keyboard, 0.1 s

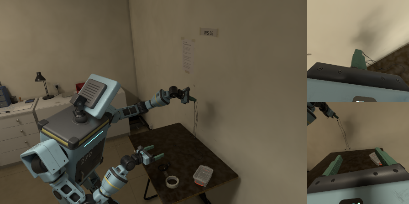R -29 780 1026, 82 8 57, 57 0 -82, 100. L 293 625 1458, 83 49 27, -14 65 -75, 0. Camera 1084, -3 39 92, 100 7 0

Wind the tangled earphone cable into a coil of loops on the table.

L> a7 f22 w18 k6 q5
